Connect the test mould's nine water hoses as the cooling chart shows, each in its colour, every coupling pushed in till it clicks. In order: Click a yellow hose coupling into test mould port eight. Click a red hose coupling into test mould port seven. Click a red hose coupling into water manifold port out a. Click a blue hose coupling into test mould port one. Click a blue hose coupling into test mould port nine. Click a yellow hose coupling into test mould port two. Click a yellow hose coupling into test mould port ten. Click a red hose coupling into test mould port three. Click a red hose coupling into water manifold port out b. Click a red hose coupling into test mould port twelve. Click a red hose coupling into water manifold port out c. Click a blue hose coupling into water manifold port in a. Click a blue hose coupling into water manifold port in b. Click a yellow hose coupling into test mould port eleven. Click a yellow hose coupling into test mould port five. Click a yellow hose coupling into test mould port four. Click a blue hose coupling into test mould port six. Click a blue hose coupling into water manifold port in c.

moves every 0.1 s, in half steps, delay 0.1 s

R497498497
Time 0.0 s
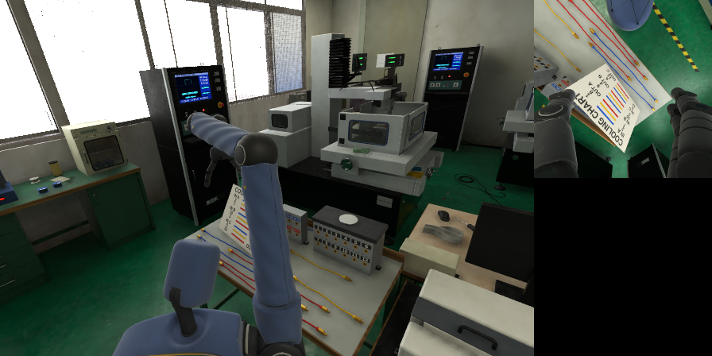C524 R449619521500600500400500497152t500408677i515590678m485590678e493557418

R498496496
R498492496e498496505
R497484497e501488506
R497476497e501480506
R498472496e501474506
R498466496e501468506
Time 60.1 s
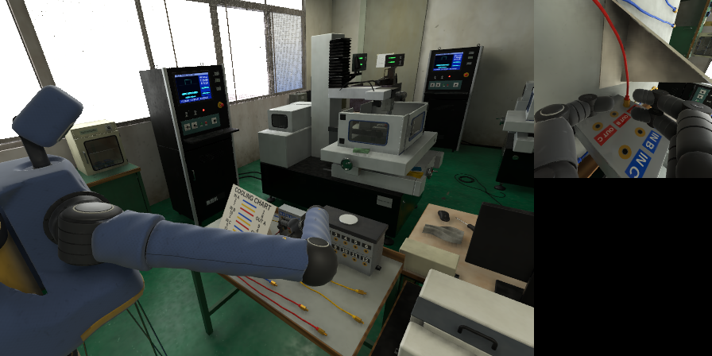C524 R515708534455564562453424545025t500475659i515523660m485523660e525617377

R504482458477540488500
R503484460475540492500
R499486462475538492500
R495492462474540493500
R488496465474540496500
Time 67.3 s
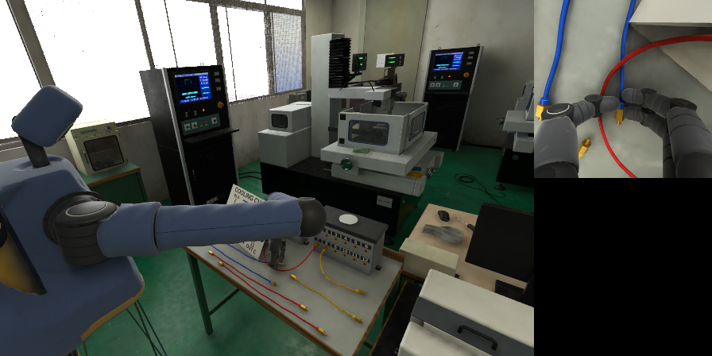C524 R502733507500600500534500594004t500483659i515507659m485512661e524604410

R497448498501498498500t500507497
R498428499499486497500e505456496
R498408499498470499500t500508496i500496498m500491496e505444496
R500396500498454499500e504436493
R506394501499444497500t500509495i500495497m500490495e503434490
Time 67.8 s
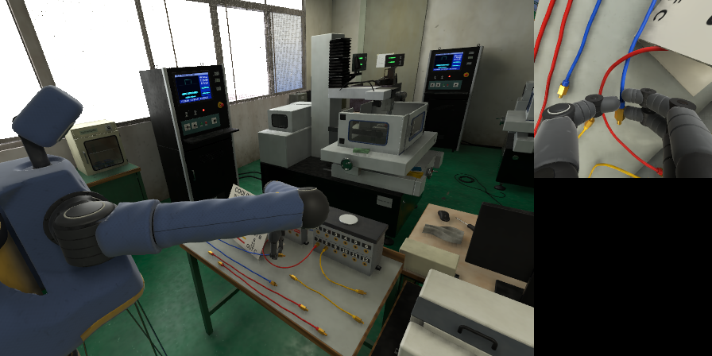C524 R502716506501600500519500598003t500484659i515507660m485512661e525595409

R522404499499436497500e502438489
R540418499498434499500t500510494i500494496m500489494e501448482
R563436496499436497500e500438481
R577462492499436497500e498442485
R592472495499438497500t500512493i500493496m500488494e498452487
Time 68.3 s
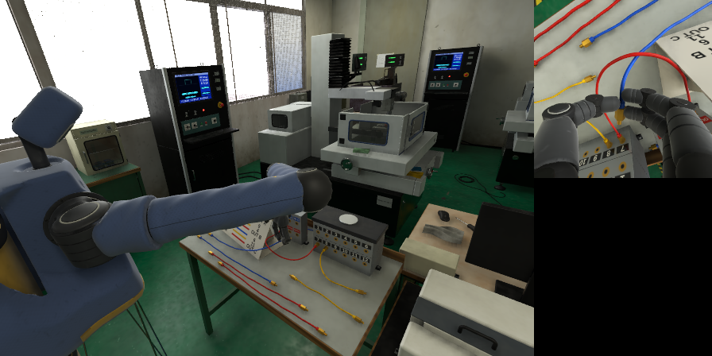C524 R512695506503600502463500593003t500484659i515507660m485512661e526579404

R597490493499440497500e500480488
R600502500502450497500i500492496m500487494e501496491
R598510512502464497500t500513492i500492495m500486493
R583522524501478498500
R557532537t500514491i500491495m500485492
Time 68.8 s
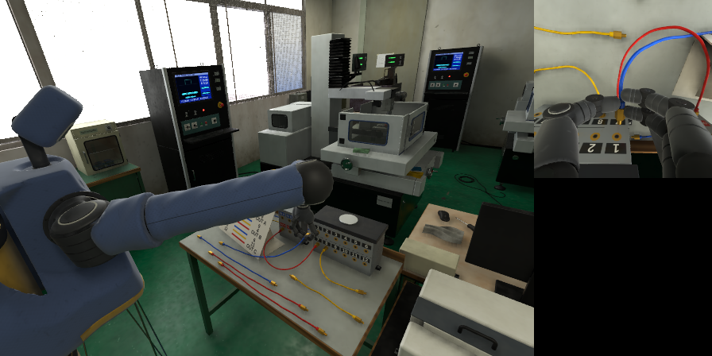C524 R539695507503600503426500568002t500484659i515506659m485512662e526572402

R534530537
R517520529t500515490i500491494m500484491
R508510514
hold
hold
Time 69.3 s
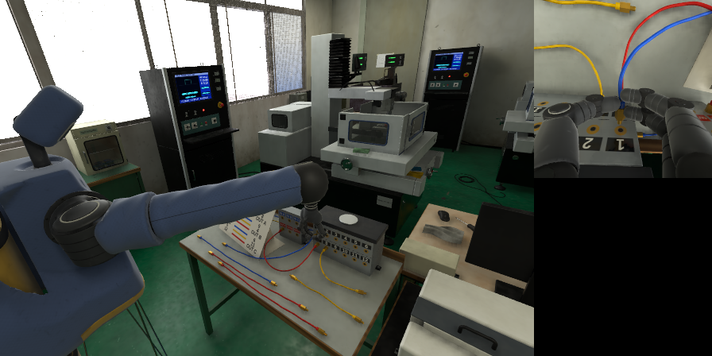C524 R547702514503600503425500566002t500484659i515505659m485512662e524577411

hold
hold
hold
R497498501
R497496501
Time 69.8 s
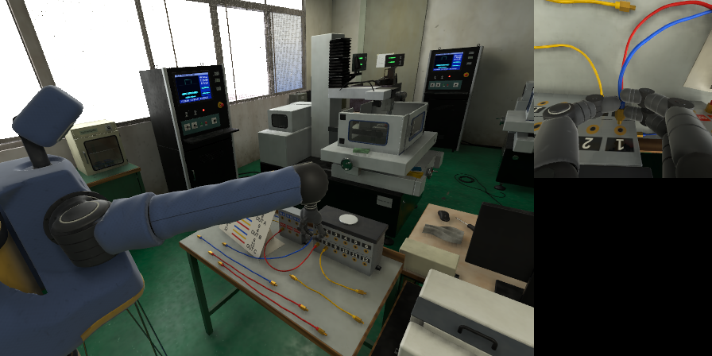C524 R547702514503600504425500566002t500484659i515505659m485512662e524577411

R498494503500498500500
R498492508497496501500
R499494509497494501500
R502494508
R504496505
